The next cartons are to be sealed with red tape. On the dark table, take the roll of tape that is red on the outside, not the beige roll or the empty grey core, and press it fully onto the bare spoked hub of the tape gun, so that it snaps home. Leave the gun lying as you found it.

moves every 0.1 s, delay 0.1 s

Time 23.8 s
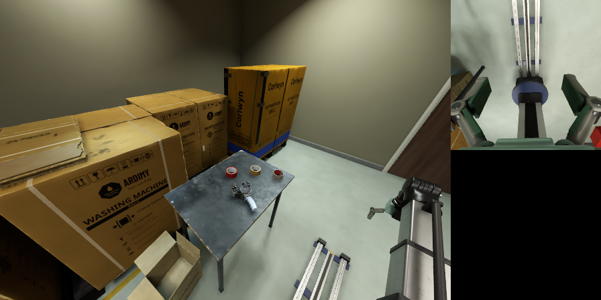C533 R676660344500600500570500428096e659607326

hold
B501500503
B505500511
B511500522
B516500533
B521500543
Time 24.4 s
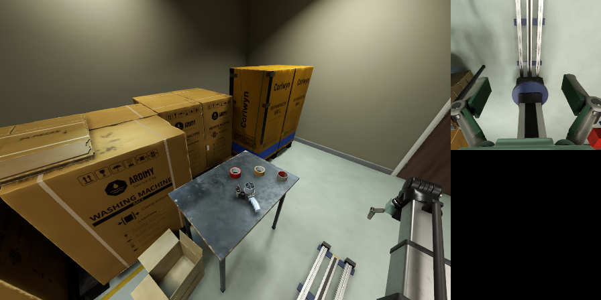C533 R676660344500600500570500428096e659607326

B525499551
B530497559
B533496566
B536494572
B538491575
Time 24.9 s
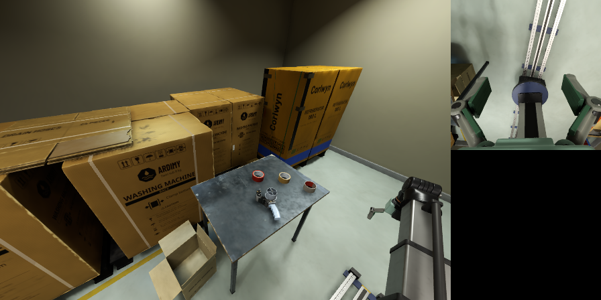C533 R676660344500600500570500428096e659607326

B539489577
B538487578
B537484578
B535483575
B532482570
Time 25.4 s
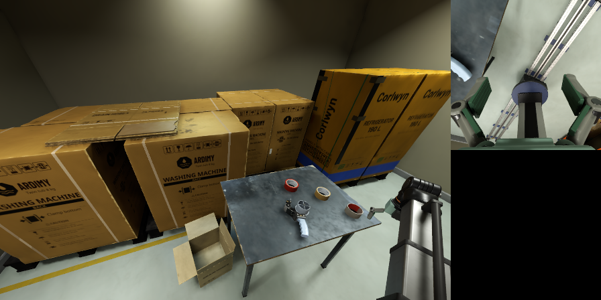C533 R676660344500600500570500428096e659607326

B527482565
B523483559
B520484551
B516487541
B511490531
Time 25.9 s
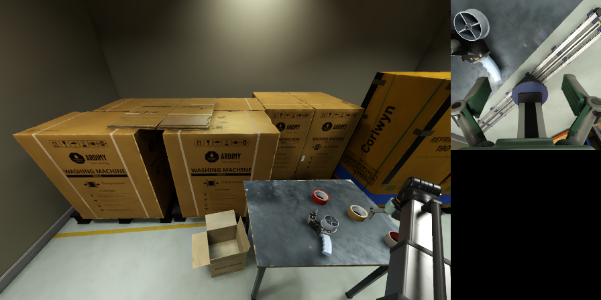C533 R676661344500600500570500428096e658607326

B506493521
B503496510
hold
hold
hold
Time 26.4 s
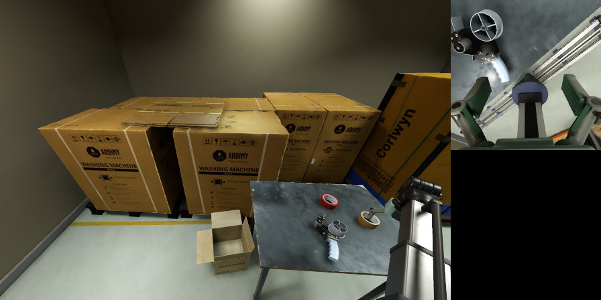C533 R676660344500600500570500428096e659607326

hold
R501504509500503500490
R502509520500506500480
R503517537500508500500
R505522549500510500476
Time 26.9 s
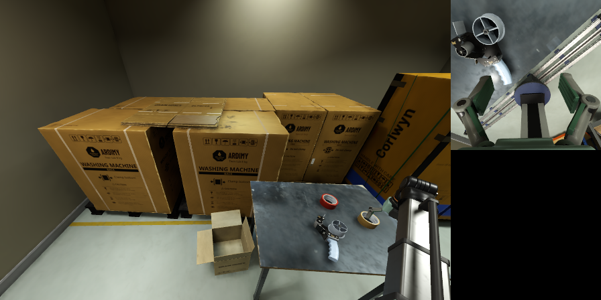C533 R677663349500600500566500425075e660610331

R506526558500512500500
R506528562500514500490
R506529563500515500500
R506529564500515500490
R506531564501515500500
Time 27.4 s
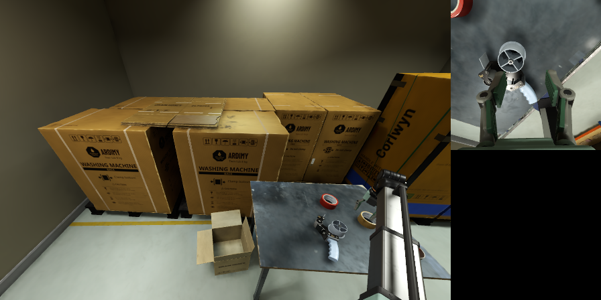C533 R679674373500600499551500414046e663619354

R506532564501515500490
R505534562501515500500
R505535561500515500500
R505537558500514500500
R505538553500513500500
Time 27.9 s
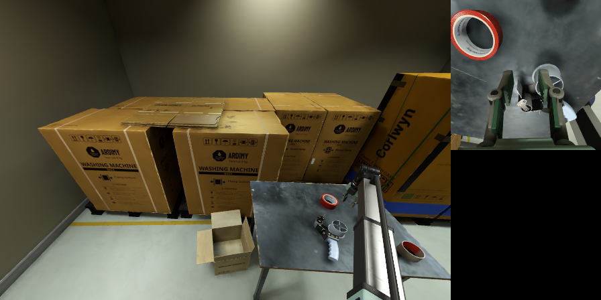C533 R681688398500600500532500405036e667631378

R504534541501511500500
R502528529501510500500
R501517516
hold
R500504502
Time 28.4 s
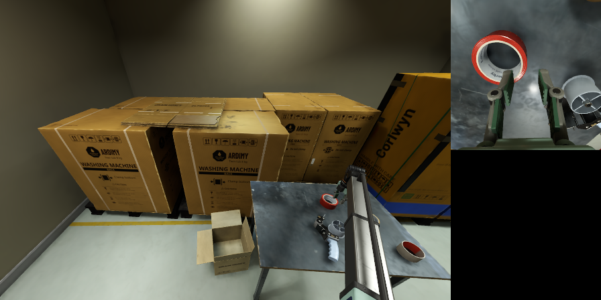C533 R683698410500600500520500402036e669640389

hold
hold
hold
R501506501
R502514501
R502522502
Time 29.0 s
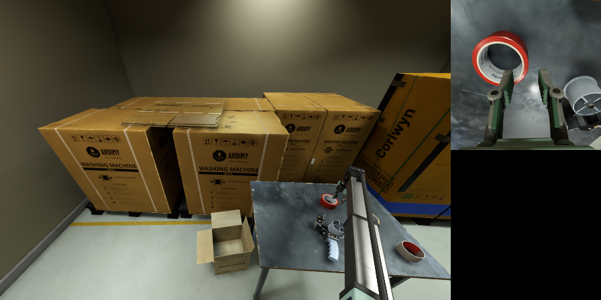C533 R683699410500600500519500402036e669642390

R502526501
R501525501500500499500
R500522500
R500515500
hold
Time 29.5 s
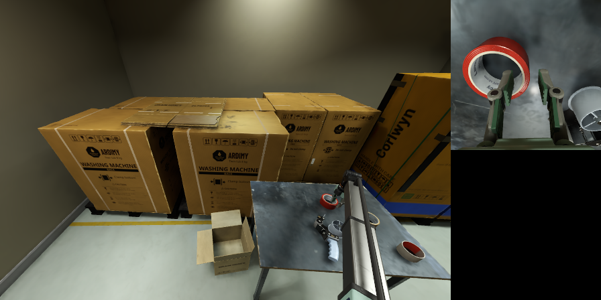C533 R683709411500600500519500402036e669650390

hold
R500500500500500500464
R500500500
hold
hold
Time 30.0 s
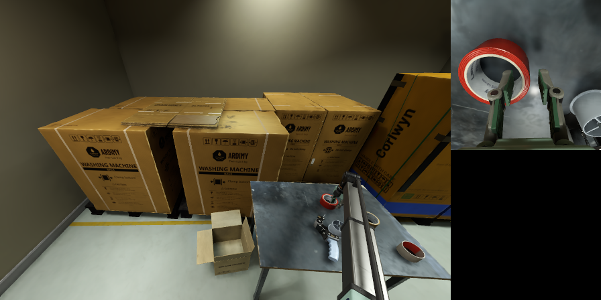C533 R683710411500600500519500402030e669651390

hold
hold
hold
hold
R500491500
R500481500
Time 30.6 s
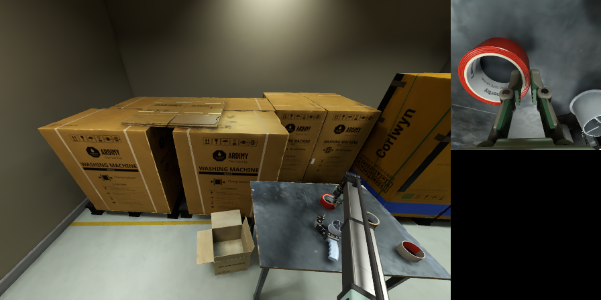C533 R683710411500600500519500402012e669651390

R498465498
R495453494
R487451483
R478456471
R470470460
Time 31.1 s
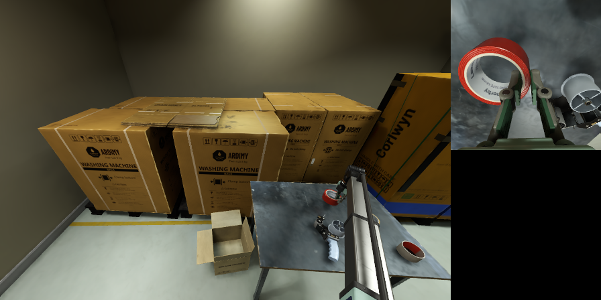C533 R680693406500600500519500402012e665636386

R465482453
R464492451
R465498453
R471500462
R478501472499501501500
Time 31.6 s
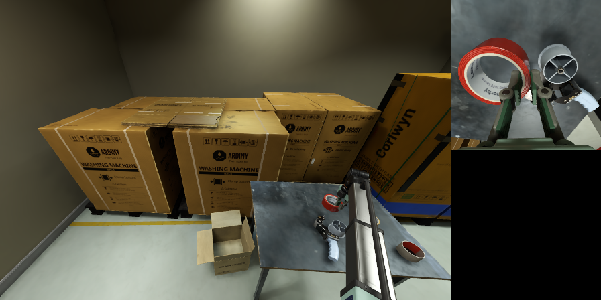C533 R666689388501600500519500402012e652632367

R487501483
R494500492500500501500
R498500497
hold
hold
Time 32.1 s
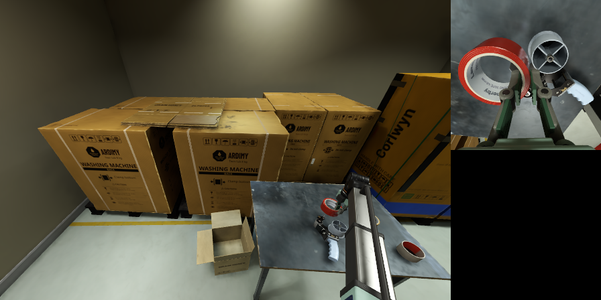C533 R663689384500600500519500402012e649632363

R502500491
R504500481
R506501466
R508502457
R509504453
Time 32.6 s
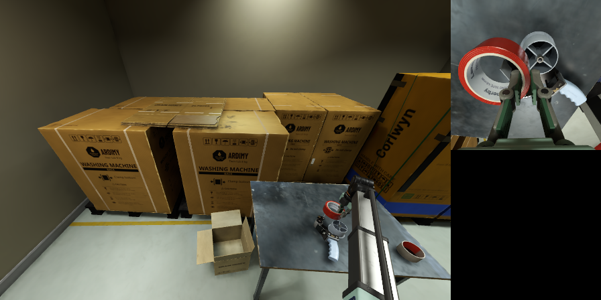C533 R665690375500600500519500402012e650633355

R508507455
R506511465
R504514477
R503511488
hold
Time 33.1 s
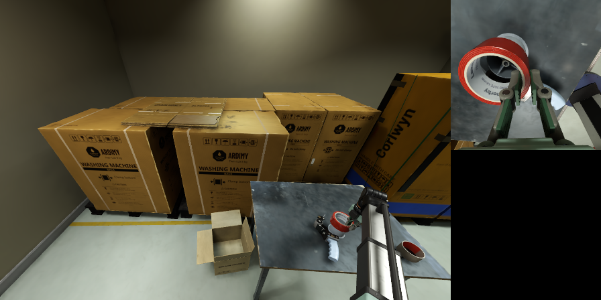C533 R667694362500600500519500402012e651636342

hold
hold
hold
R499501500
R499503500
R499505500
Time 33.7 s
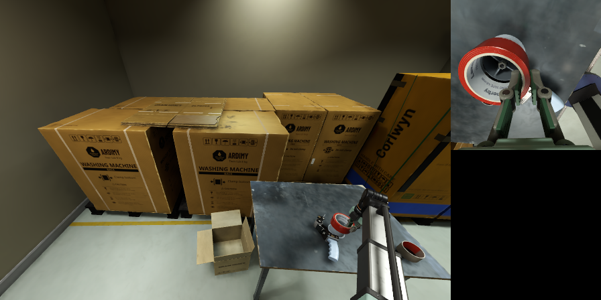C533 R667695362500600500519500402012e652637342

R500506500
R500506500
R500507500
R500507500
R500507500
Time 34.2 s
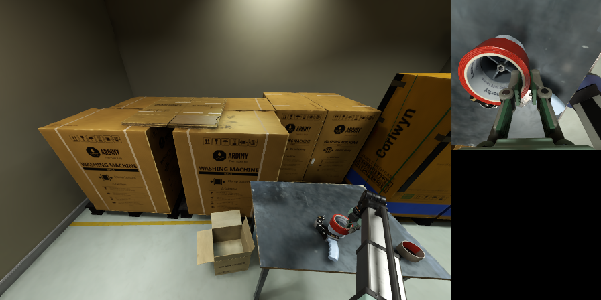C533 R667698362500600500519500402012e651640342

R500506500
R500506500
R500506500
R500507500
R500507500
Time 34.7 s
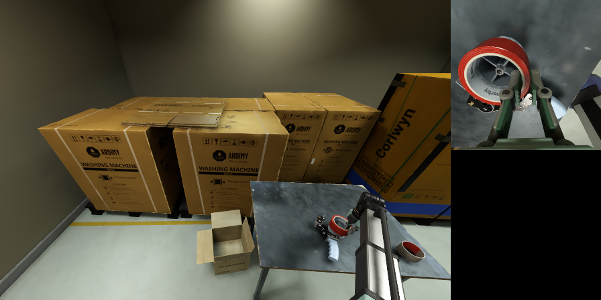C533 R667700362500600500519500402012e652642342

R500507500
R500507500
R500507500
R500507500
R500507500
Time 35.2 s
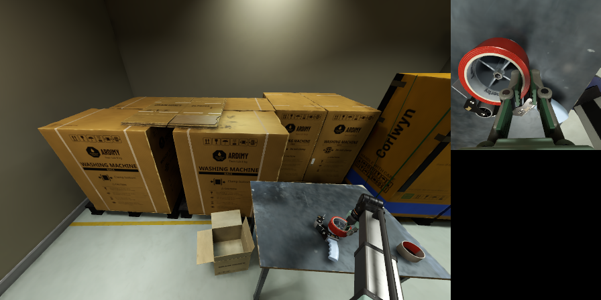C533 R667704362500600500519500402012e652645342

R500505500
hold
hold
hold
R499500500500500500512
hold
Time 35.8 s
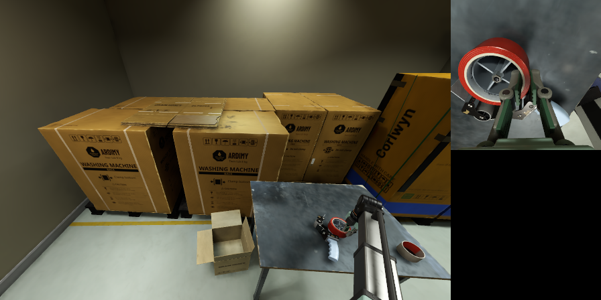C533 R667705362500600500519500402012e652646342

hold
R500500500
R500500500500500500514
R500496501
R500492503500500500527
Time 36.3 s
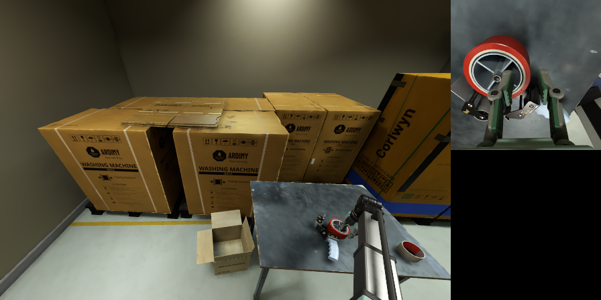C533 R667705362500600500519500402038e651646342

R498491510
R497494517500500500529
R496500523
R496505525
R496510521
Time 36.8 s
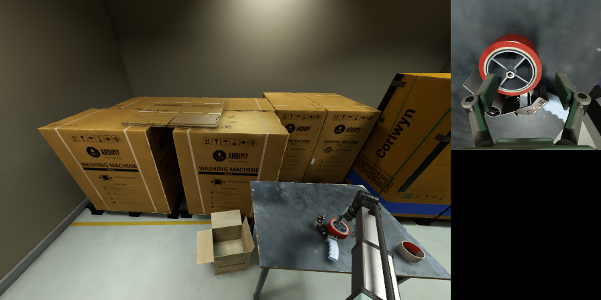C533 R666703368500600500519500402079e651644348

R497512515
R498510508
hold
hold
hold
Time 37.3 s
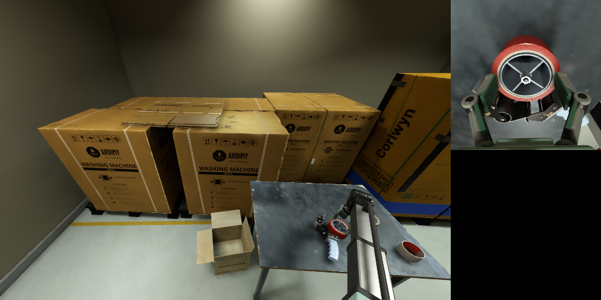C533 R665706372500600500519500402079e650647352

hold
R501502500
R501504500
R500507500
R500509500
R500509500
R500510500
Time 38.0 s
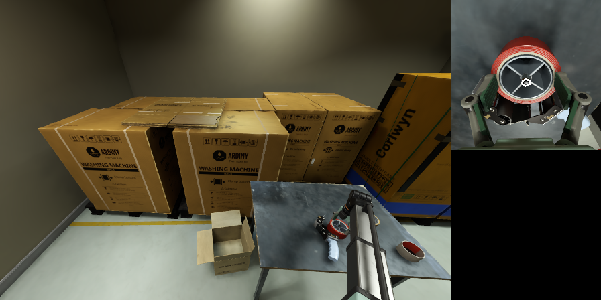C533 R665708372500600500519500402080e651649352

R500511500
R500512500
hold
R500512501
hold
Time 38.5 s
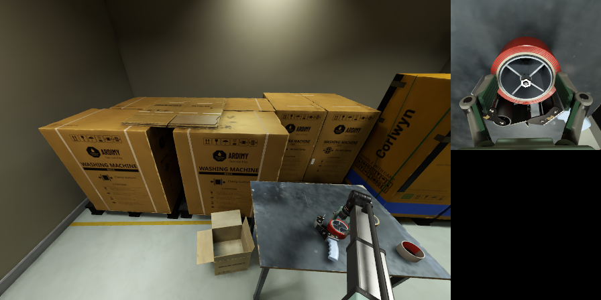C533 R665708372500600500519500402081e651649352

hold
R500498501499500500503
R500492500499500500514
R500477500
R499459499
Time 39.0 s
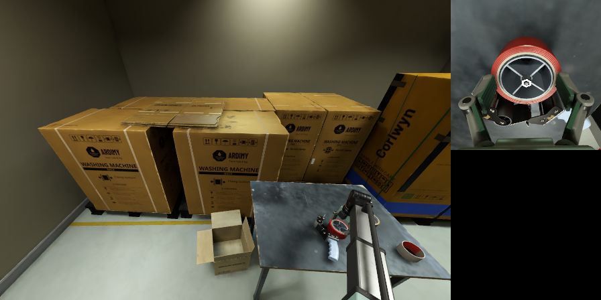C533 R665707372500600500519500402096e650647352

R499449500
R500448501
R500455501
R500466500
R500480500
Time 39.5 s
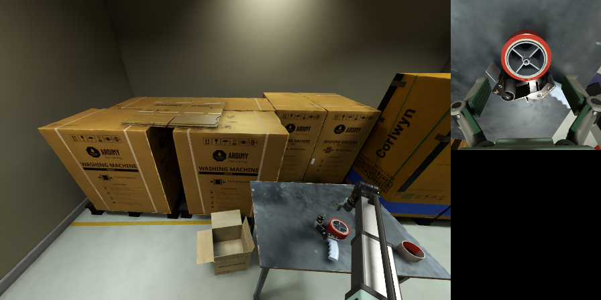C533 R665688372500600500519500402096e650630352

hold
hold
R500499500
hold
hold
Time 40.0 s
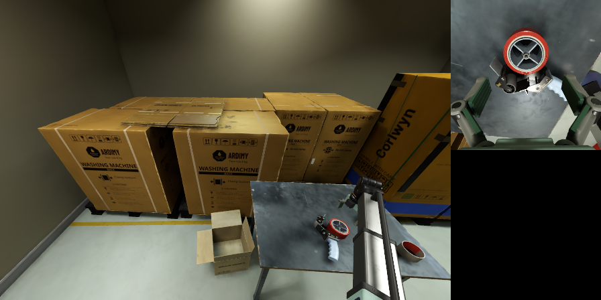C533 R665685372500600500519500402096e650628352

hold
hold
hold
hold
hold
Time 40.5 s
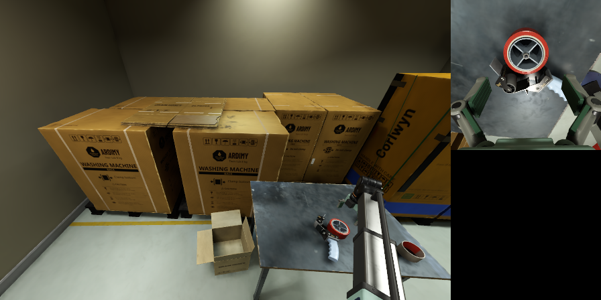C533 R665685372500600500519500402096e650628352

hold
hold
hold
hold
hold
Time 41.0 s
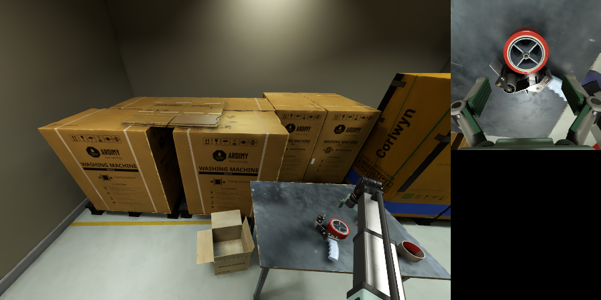C533 R665685372500600500519500402096e650628352

done
